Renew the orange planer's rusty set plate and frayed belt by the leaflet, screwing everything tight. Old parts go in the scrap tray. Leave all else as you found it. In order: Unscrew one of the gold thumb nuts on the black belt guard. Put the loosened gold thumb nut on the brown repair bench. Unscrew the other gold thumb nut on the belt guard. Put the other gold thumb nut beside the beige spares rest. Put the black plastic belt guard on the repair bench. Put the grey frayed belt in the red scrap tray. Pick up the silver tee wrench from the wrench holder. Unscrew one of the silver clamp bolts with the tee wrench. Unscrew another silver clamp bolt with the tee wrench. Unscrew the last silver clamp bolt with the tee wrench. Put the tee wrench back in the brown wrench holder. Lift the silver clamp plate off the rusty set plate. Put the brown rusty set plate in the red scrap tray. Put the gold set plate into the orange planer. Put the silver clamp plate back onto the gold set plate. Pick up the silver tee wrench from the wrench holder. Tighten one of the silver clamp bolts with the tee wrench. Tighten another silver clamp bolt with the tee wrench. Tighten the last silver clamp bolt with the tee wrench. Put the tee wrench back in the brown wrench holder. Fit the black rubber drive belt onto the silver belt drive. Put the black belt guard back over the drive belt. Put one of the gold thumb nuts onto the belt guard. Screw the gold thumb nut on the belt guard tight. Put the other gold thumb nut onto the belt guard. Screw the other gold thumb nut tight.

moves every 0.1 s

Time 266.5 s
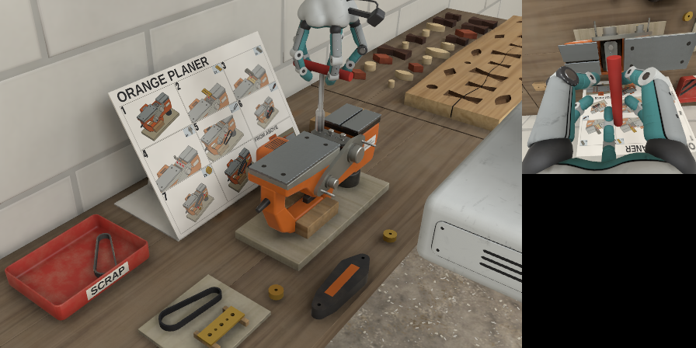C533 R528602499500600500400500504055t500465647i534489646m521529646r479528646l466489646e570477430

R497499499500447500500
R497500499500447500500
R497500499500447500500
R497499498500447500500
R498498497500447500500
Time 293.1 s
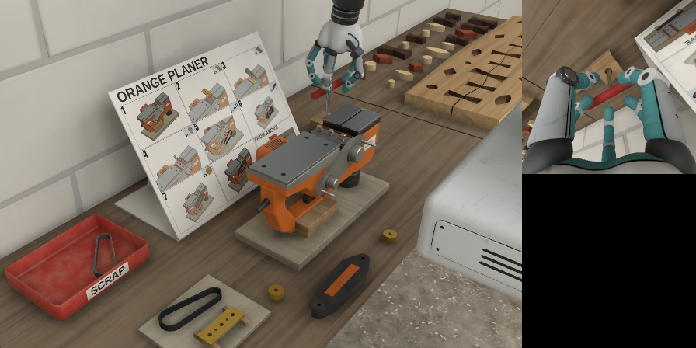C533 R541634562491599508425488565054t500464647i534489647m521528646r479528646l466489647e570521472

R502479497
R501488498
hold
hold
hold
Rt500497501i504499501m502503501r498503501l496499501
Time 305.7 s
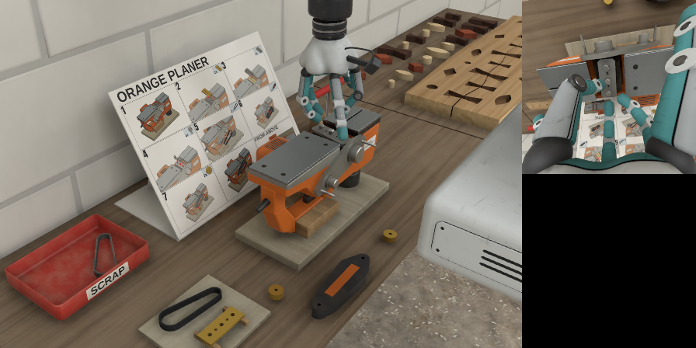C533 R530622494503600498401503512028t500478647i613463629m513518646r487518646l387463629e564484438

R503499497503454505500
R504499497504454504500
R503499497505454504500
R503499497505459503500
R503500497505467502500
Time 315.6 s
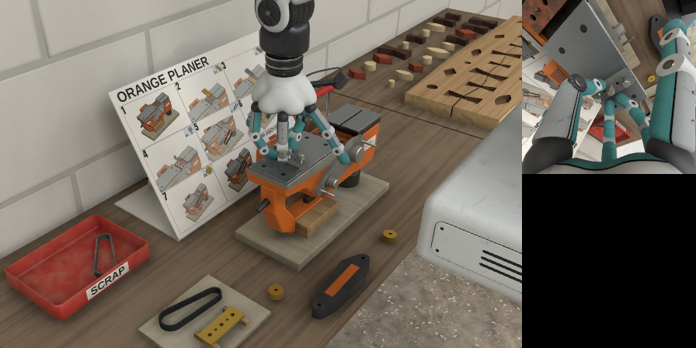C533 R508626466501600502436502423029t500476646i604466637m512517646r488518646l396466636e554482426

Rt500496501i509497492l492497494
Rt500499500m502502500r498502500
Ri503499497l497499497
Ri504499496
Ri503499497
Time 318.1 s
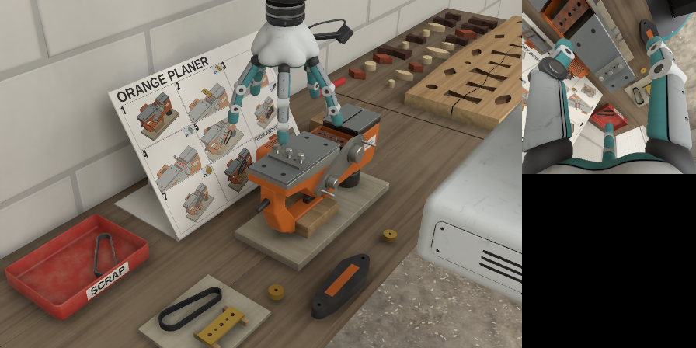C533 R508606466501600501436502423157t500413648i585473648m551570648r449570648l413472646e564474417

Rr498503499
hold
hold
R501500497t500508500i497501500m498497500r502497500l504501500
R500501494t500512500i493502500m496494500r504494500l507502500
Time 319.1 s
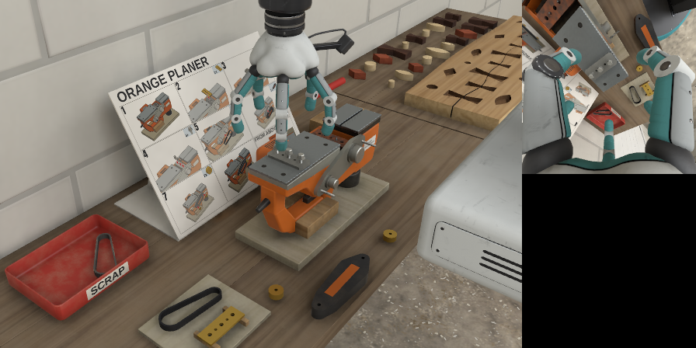C533 R507608460501600501435501424130t500427647i569478647m543559647r457559647l431477647e564473415

R499507481500502500500t500505500i489504500m493491500r506492500l511504500
R499508481t500506500i489504500m493491500r506491500l511504500
R500509482499501500500t500507500i489504500m493491500r506491500l511504500
R500511482499502500500t500508500i489503500m493491500r507491500l511503500
R500512483t500508500i489503500m493490500r507491500l511503500
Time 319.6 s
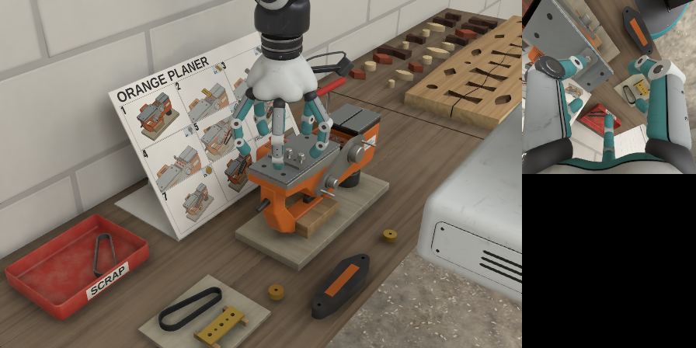C533 R506614449501600501433501426099t500438647i551483647m531544647r467545647l449483647e562474413

R500513483500501501500t500509500i489503500m493490500r507491500l511504500
R500514483500501501500t500508500i489504500m493490500r507491500l511504500
R500516485t500509500i489504500m493490500r507491500l511504500
R500517487499501500500t500510500i489504500m493490500r507490500l512504500
R500517487t500511500i489504500m493491500r507490500l512504500
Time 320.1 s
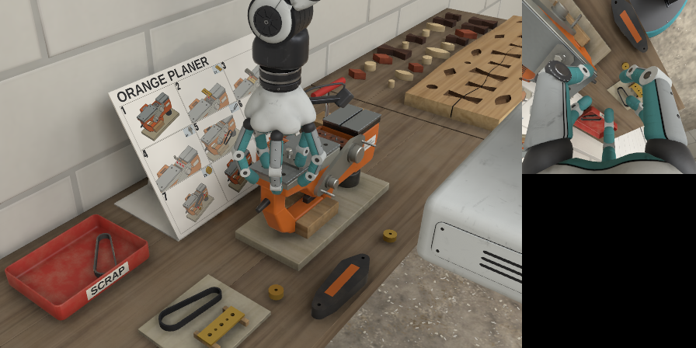C533 R505622441501600500432501427066t500452647i535489647m521529647r477531647l465489647e557476413

R500518488500501500500t500511500i489504500r507490500l511503500
R500518489500501501500t500511500i494502500m497495500r504495500l505502500
R501519489500501501500t500511500i495501500m497496500r504495500l504501500
R501519490t500511500
R501519490500501500500t500506500
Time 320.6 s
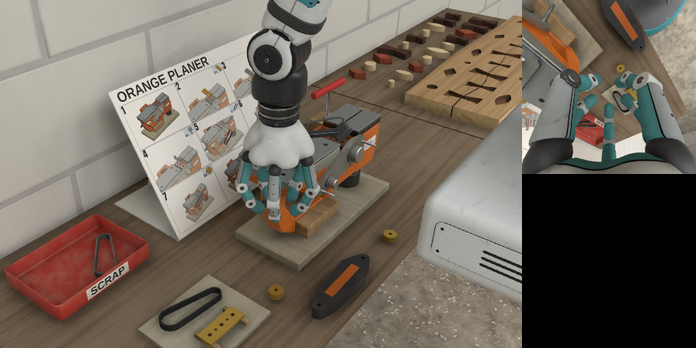C533 R505633435500600501430501428042t500470647i526491647m516523647r484523647l474491647e549480414

R500519490t500502499i498501499m499498499r502498499l502501499
R500519490t500502500i500500499m500499500r500499500l500500499
R501519490500501501500t500502500
R501520490t500502500l499500500
R501520491
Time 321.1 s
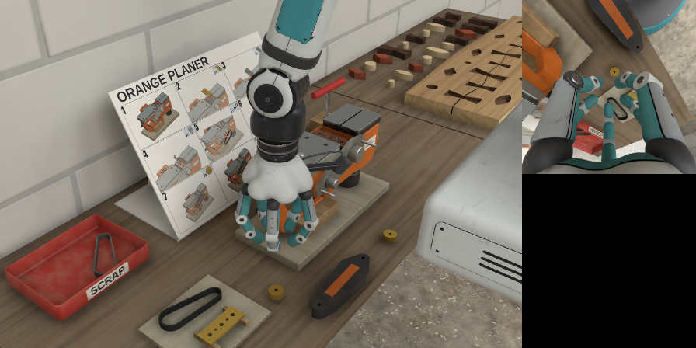C533 R504644430500600501429501429038t500472647i526492646m516522647r484522647l474492646e541486415

R500519493499501500500
R500519494
R500519496
R501518496
R502516497
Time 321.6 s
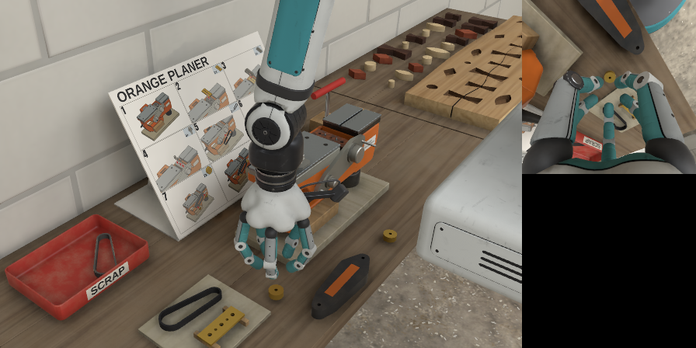C533 R504654427501600500429500430038t500473647i526492646m516522647r484522647l474492646e532494416

R502512498
R501508500
R501506500
R501506500
hold
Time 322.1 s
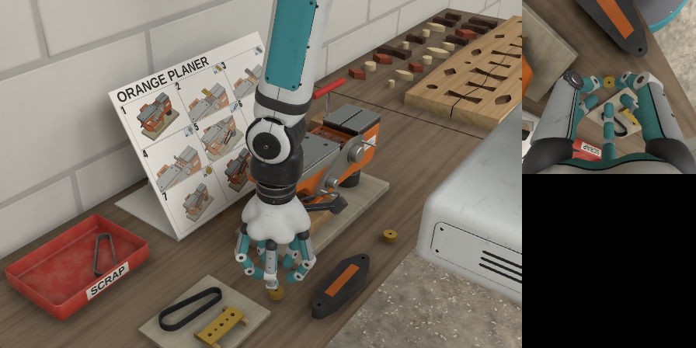C533 R504659427501600500429500430038t500473647i526492646m516522647r484522647l474492646e529498417

hold
hold
R502506500
R501514500
R501518500
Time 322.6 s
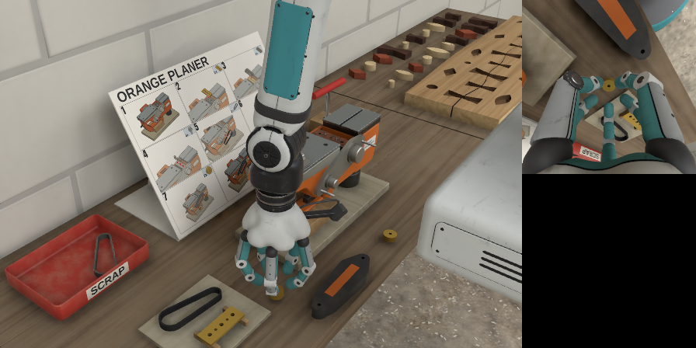C533 R504663427501600500429500430038t500473647i526492646m516522647r484522647l474492646e527500418

R501518500
R501516500501500501500
R502513500
hold
R501501500
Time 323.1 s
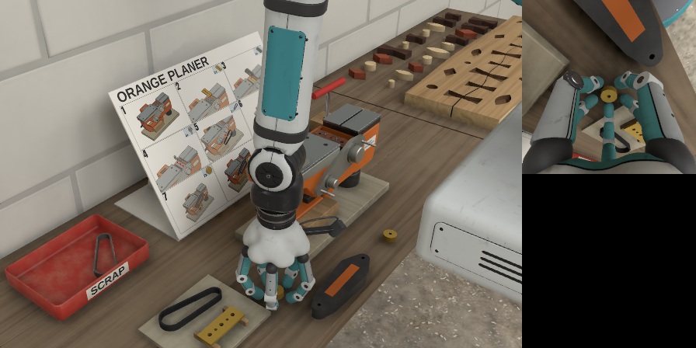C533 R504670427500600500429500430038t500473647i526492646m516522647r484522647l474492646e522507420

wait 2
Rt500504500i498501501m497496500r503496500l502501501
Rt500505500i496501501m496495500r504495500l504501501
Rt500505500r504495499l505501500
Rt500505500i494502500m496495500r504494499l506502500
Rt500505500i494502500m496495500r504495500l506502500
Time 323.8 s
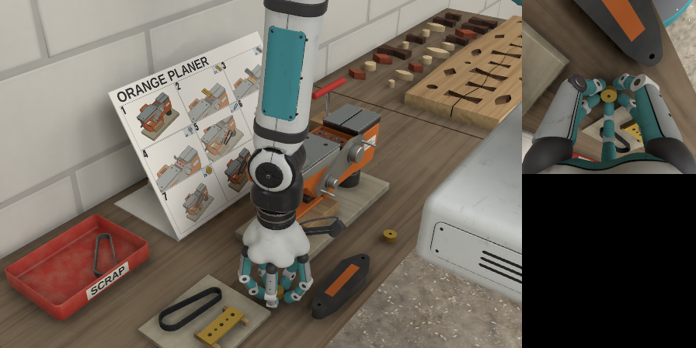C533 R504670427500600500429500430026t500478647i522493647m512517647r488516647l479493647e522507420

Rt500505500i494502500m496495500r503496500l505502500
Rt500500499i494502499m499499499r501499499l506502499
Rt500503498i497501498m497496497r503497498l503501498
Rt500508496i491503495m493490494r507491495l509503495
Rt500513494i484505491m489485490r511486491l515505491
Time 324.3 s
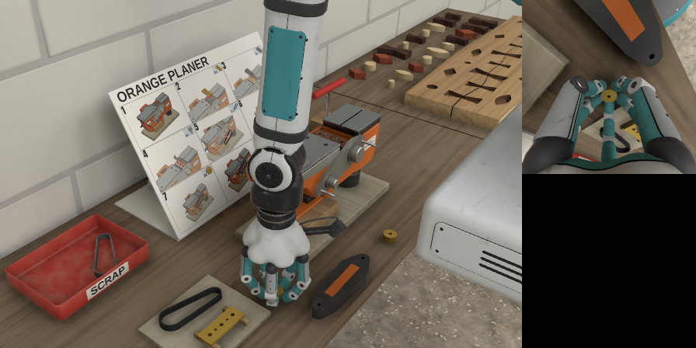C533 R504670427500600500429500430021t500480647i518494647m510515647r490514647l482495647e522507420

Rt500515493i481507489m487482488r513483488l519506489
hold
Rm488483488r512483488l518504489
hold
hold
R501491500
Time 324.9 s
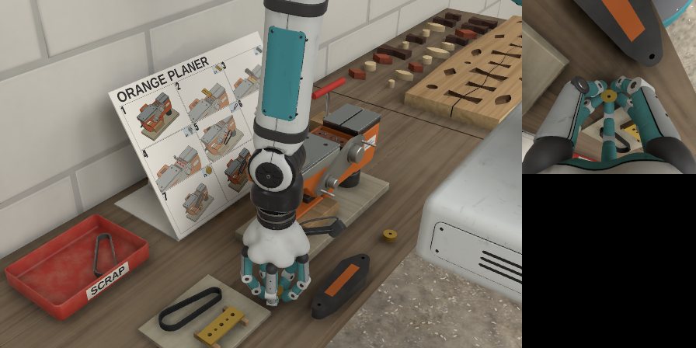C533 R504670427500600500429500430019t500481647i518494647m510514647r490513647l483495646e522507420

R501481500
R501468501
R502458503500501500500
R503450506499502499500
R504448508499503499500
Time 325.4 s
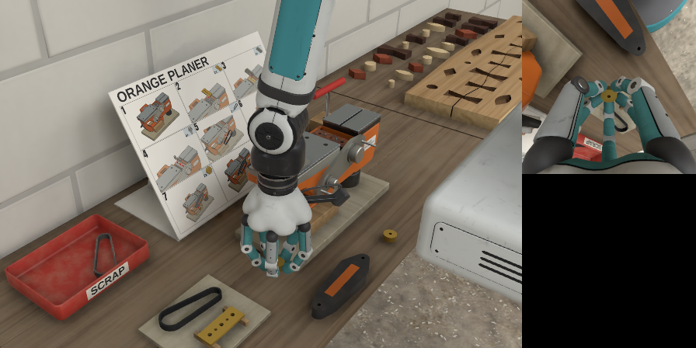C533 R504652428500600500428500431019t500481647i518494647m510514647r490513647l483495646e534492416

R503447510500503499500
R503447512500503499500i482508488m489482488r511483488l518503490
R505449517499505499500
R507454524499508499500
R509464535499511498500
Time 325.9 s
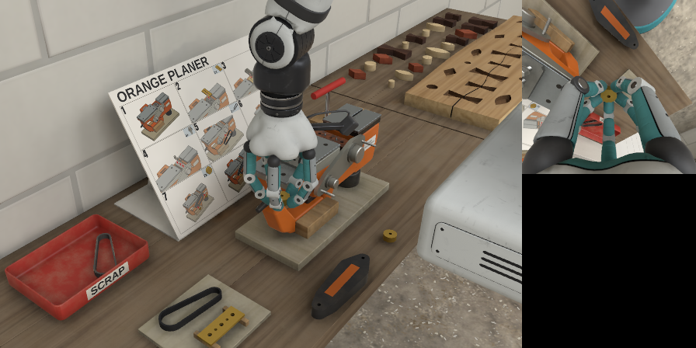C533 R506625436501600499422500438019t500481647i517494647m510514647r490513647l483495646e555477412

R511474544499514497500
R512486549499516497500
R513495552499516497500
R513499553499517497500
R513499553500517497500
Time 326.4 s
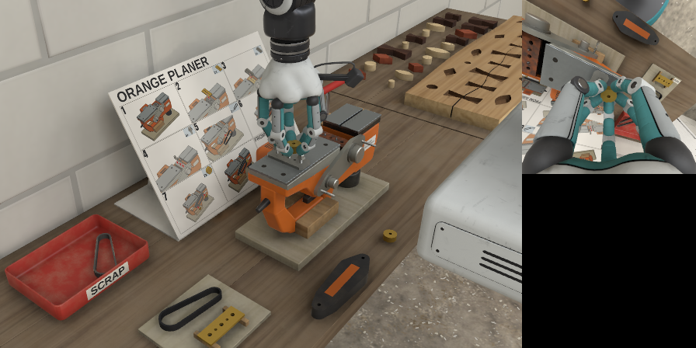C533 R512618462506600495407503462019t500481647i517494647m510514647r490513647l483495646e559478422

R514499552500517497500
R514499552500517497500
R514499553500517497500
R513500552501516497500
R512505547501515497500
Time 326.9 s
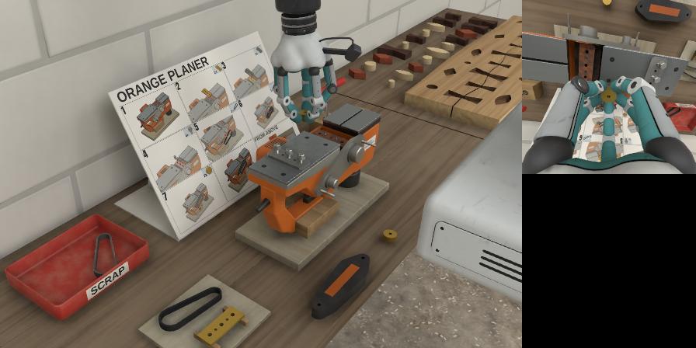C533 R518618487509599492401508490019t500481647i517494647m510514647r490513647l483495646e558485437

R510510539500512497500
R507515523500507498500
R503516508
R501510499
Rt500515492i482508489m490483489l518503490
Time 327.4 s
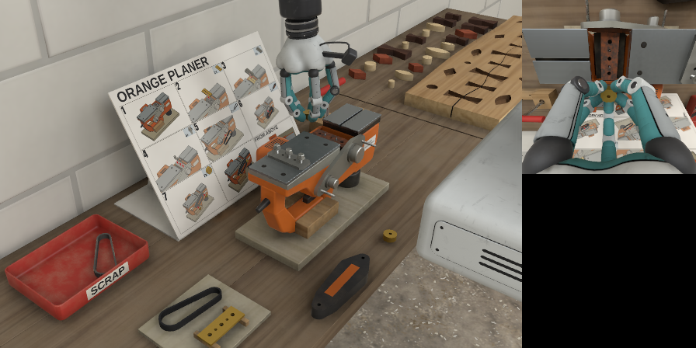C533 R521625501511599491401512505019t500481647i517494647m510514647r490513647l483495646e556493445

hold
hold
R501505499t500517490i479509487m488480486r514481486l521504487
R501511498t500524485i471512479m483473478r519474478l529507480
R502513497t500524484i470512477m482472476r519474476l530507478
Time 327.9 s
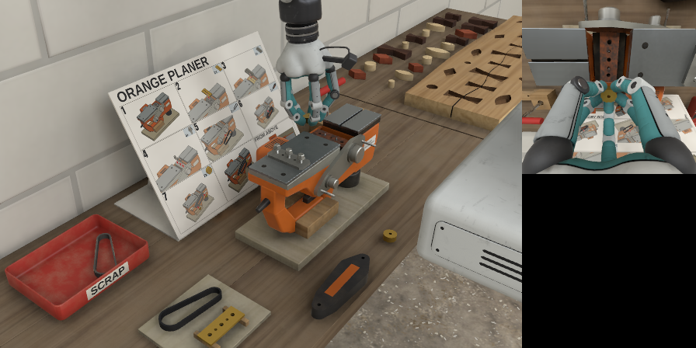C533 R521627501511599491401511504019t500481647i517494647m510514647r490513647l483495646e556494446

R503511497r519473476l530507478
R505506496
R506502496
R506499496
R506500496
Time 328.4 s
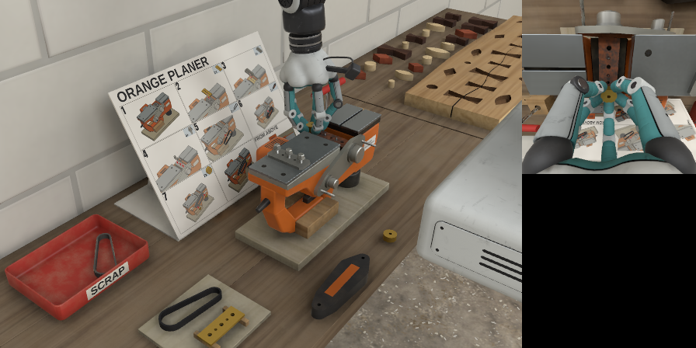C533 R523631499511599491401511504018t500482646i517494646m509514647r490513647l484495646e556494447

R504500497
hold
hold
R503500498
R504499497
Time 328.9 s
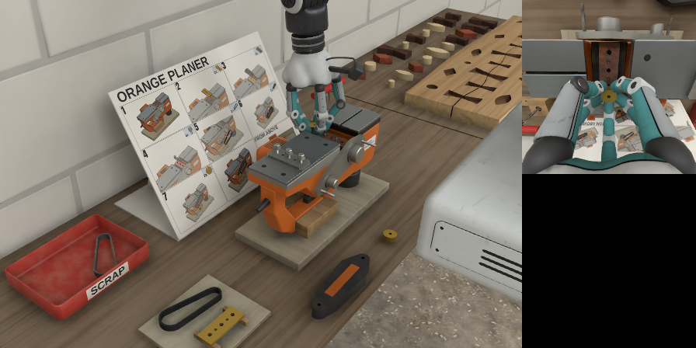C533 R524631498511599491401511504018t500482646i517494646m509514647r490513647l484495646e556494446

hold
R502498499m484471477l530506479
R501498499
R501497499t500522487i473511481m486473480r518476479l527505482
Rt500518490i478510486m489478485r514480485l522503487
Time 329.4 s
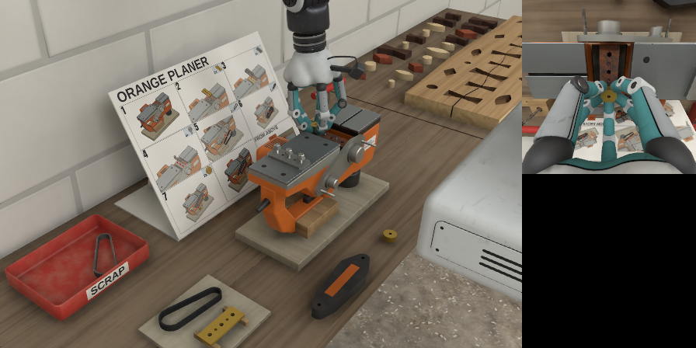C533 R525630498511599491401511504019t500481646i517494646m510514647r491513647l484495646e557493446

R501497499
hold
R501497500
R501497500
R501497500
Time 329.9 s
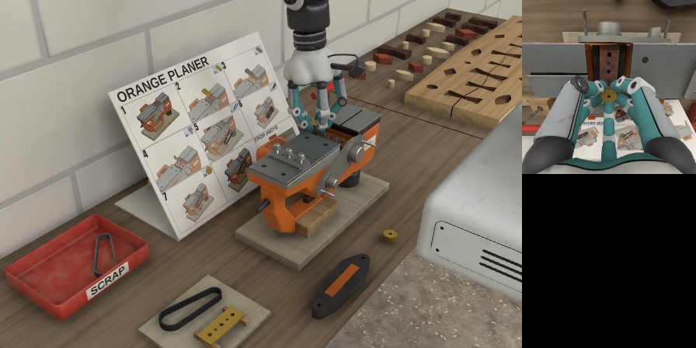C533 R525629498511599491401511504019t500481647i518494647m510514647r490513647l483495646e557492445

R500497499
R500497500
R500497500
R500497501
R500496500
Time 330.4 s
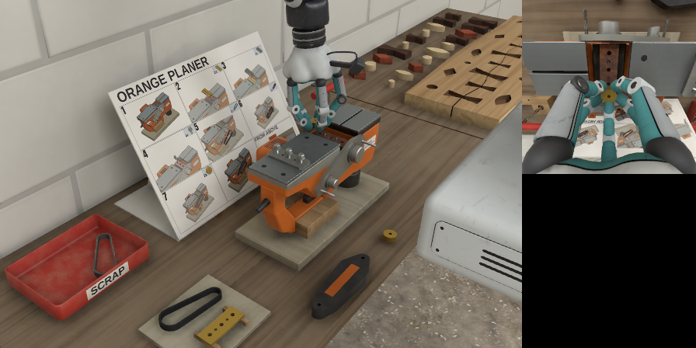C533 R524628498511599491401511504019t500481647i518494647m510514647r490513647l483495646e557492445

R500497500
R501498501
R502499501
R503499501
R503499501
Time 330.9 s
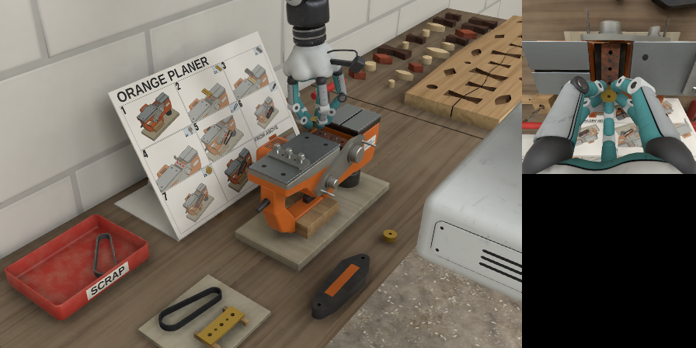C533 R525627499511599491401511504019t500481647i518494647m510514647r490513647l483495646e557492445

R502499502
R502499502
hold
R500500500
R498500502
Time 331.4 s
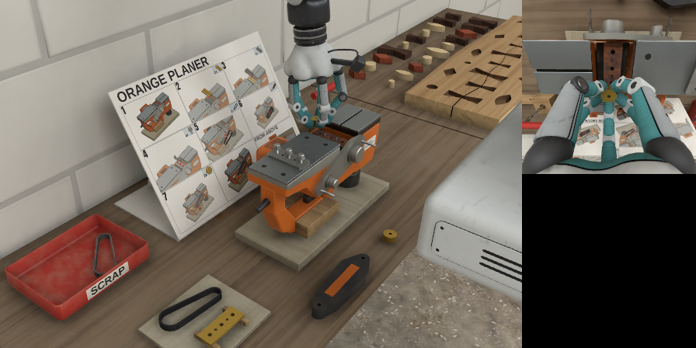C533 R525628500511599491401511504019t500481647i518494647m510514647r490513647l483495646e558492445

R496500504
R495499504
R495498503
R496496502
R497495500
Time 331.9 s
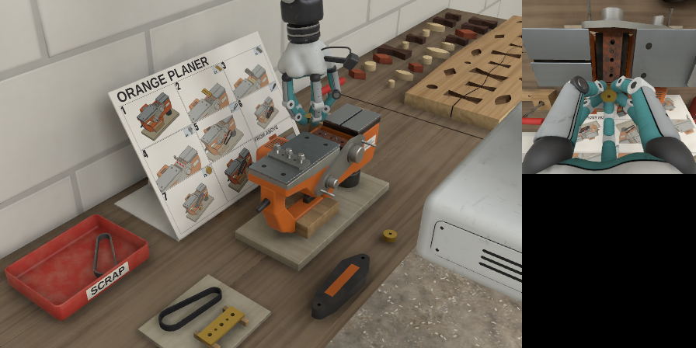C533 R522627502511599491401511504019t500481647i518494647m510514647r490513647l483495646e556494446

R498494498
R498494497
R499495497
hold
hold
hold
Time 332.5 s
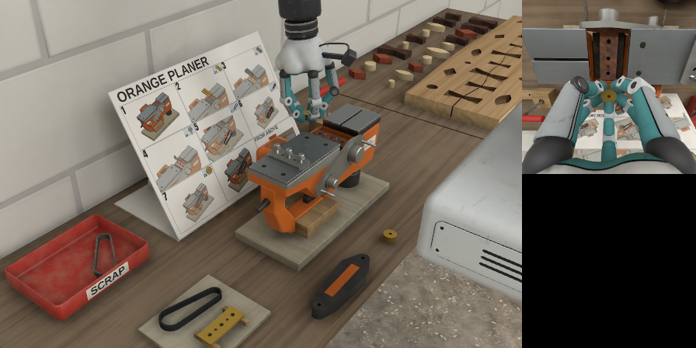C533 R521625501511599491401511504019t500481647i518494647m510514647r490513647l483495646e556493445

R502506499t500521487i474511481m486476482r516477481l525503484
R503513498500501500500t500522487i473512481m486475482l526504484
R504514497i473512480m486475481l526504483
R505510497
R506504496
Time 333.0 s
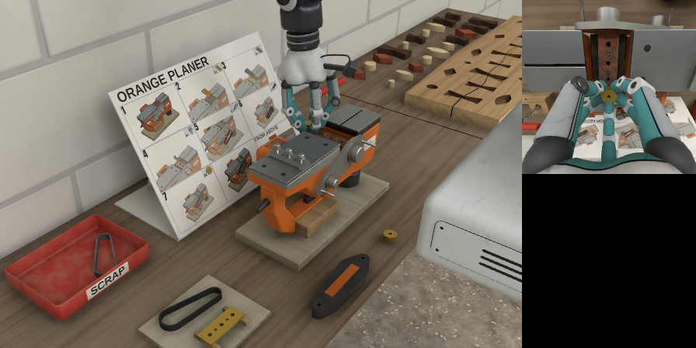C533 R522630500511599491401512505019t500481647i518494647m510514647r490513647l484494646e555495447

R507501495
R507500495
R506500495t500523486i471512479m485473480r517475479l528505482
Rt500526483i468513475m483471476r519473475l531506478
R503501498t500528480i466514471m481468472r521470471l534507474
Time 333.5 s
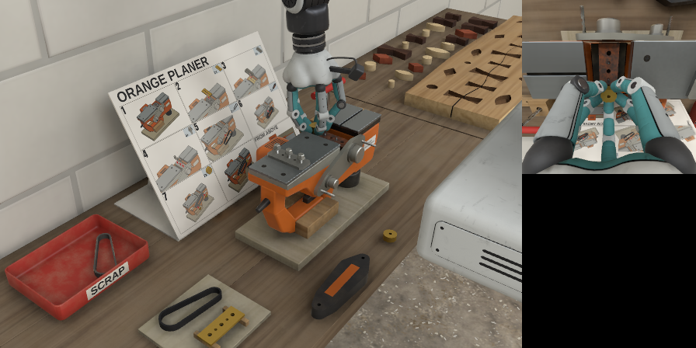C533 R525630498511599492401511505018t500481647i517494646m509514647r490513647l484495646e557493446

Rt500529480i464514470m481467471r522469470l535507473
hold
hold
R503500497
R504499497
R504499497
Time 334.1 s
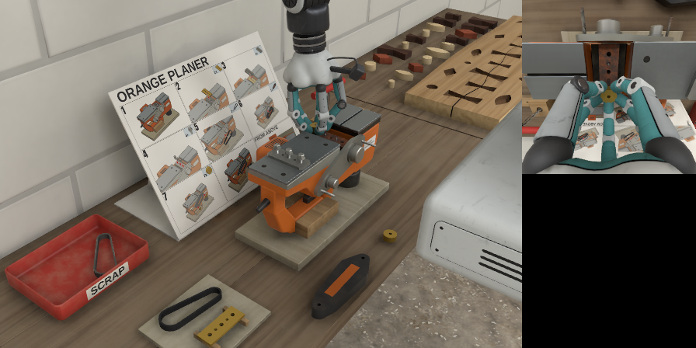C533 R525630498511599492401511505018t500482646i517494646m509514647r490512646l484495646e557493446

R504499497
R503499498
R502498499
hold
R501498500
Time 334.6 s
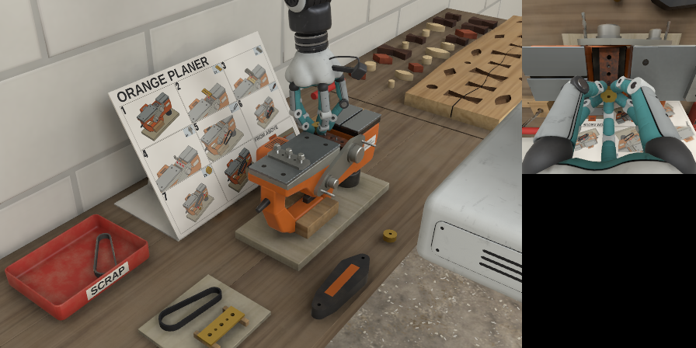C533 R526630497511599491401512505018t500481646i517494646m509514647r490512646l484495646e557492445

R501497499
hold
R501497499
R500497500
R500497500
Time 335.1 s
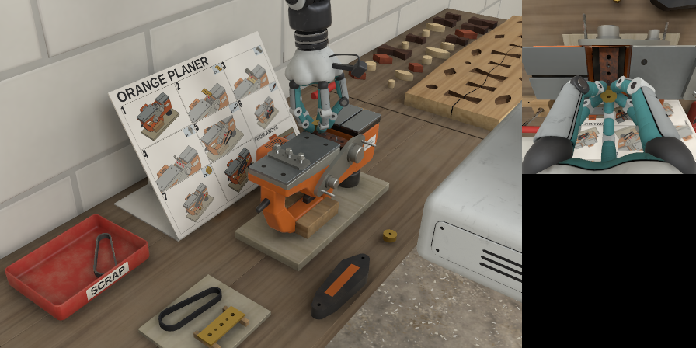C533 R525629497511599491401512505018t500481646i517494646m509514647r490512646l484495646e557492445

R500497501
R500497501
R499497501
R499497501
R500497501
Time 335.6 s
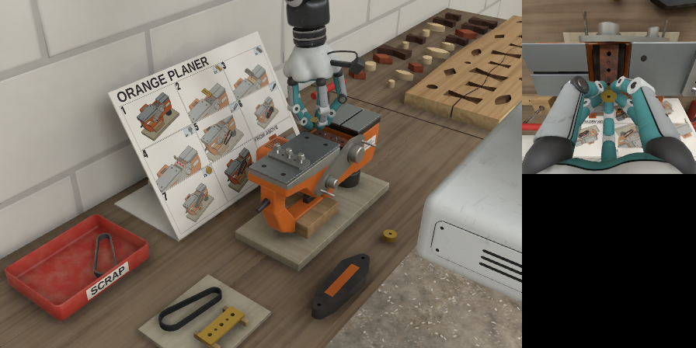C533 R525627498511599491401512505018t500481646i517494646m509514647r490512646l484495646e557492445

hold
R502498501
R502499501
R502499501
R503499501
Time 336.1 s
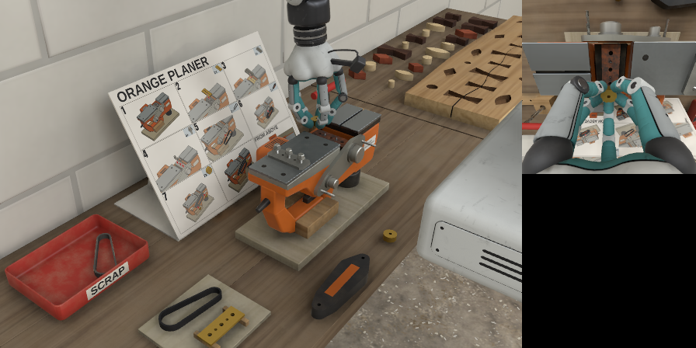C533 R525627499511599491401512505018t500481646i517494646m509514647r490512646l484495646e558492445

R503499501
R501500501
R500500501
R498500502
R496499504
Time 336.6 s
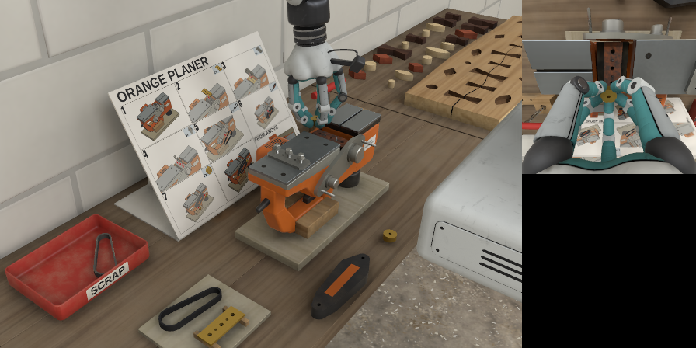C533 R525628500511599491401512505018t500481646i517494646m509514647r490512646l484495646e557492446

R494499504t500529480m482467471r523470470
R495498504
R496497502
R498495500
R498494498
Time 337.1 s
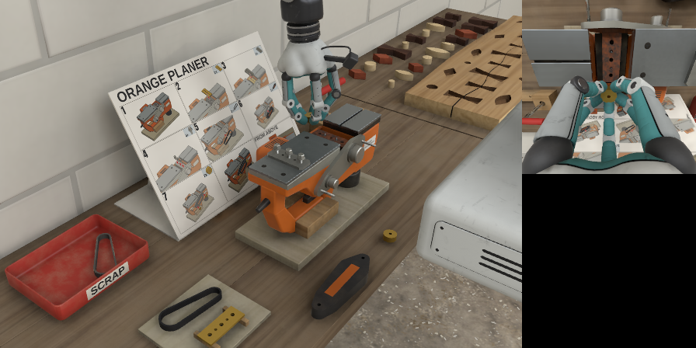C533 R522626501511599491401512505018t500482646i517494646m510513647r491513646l484495646e556493446

R498493497
R499495497
hold
hold
hold
R501505499t500531477i462515466m480465467r523468467l537507470
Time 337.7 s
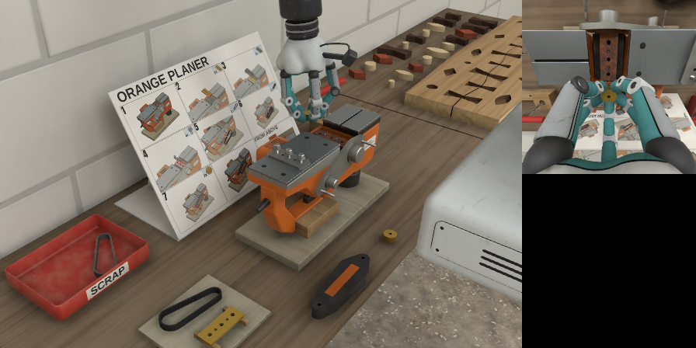C533 R522625501511599491401512505018t500482646i517494646m510513647r491513646l484495646e557493445

R502511499r523467466
R502513498500499501500m479465466l538507469
R503511498
R505506497
R506502496
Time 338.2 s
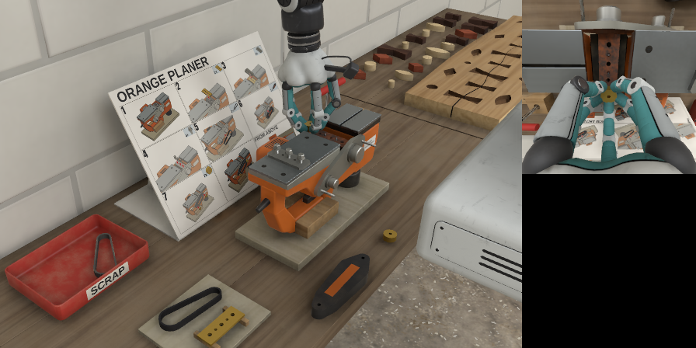C533 R522631500510599491401511504018t500482646i517494646m510513647r491513646l484495646e556495447

R506499495
R507500495
R506500495
R506500495
hold
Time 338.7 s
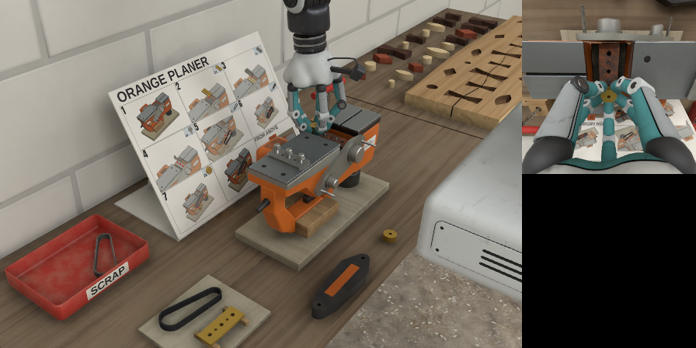C533 R525631498510599492401510504018t500482646i517494646m509514647r490512646l484495646e557493446

hold
hold
R504501497
R505500496
R505499496i462515465m481463466
hold
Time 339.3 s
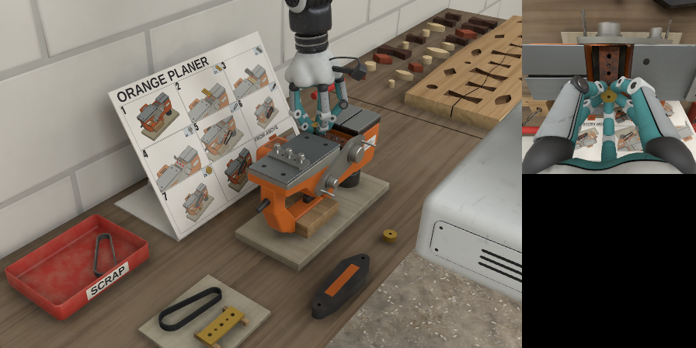C533 R526630497510599492401510504018t500482646i517494646m509514647r490512646l484495646e557492445

R502500498
R501499499
hold
R501498500
R501497500
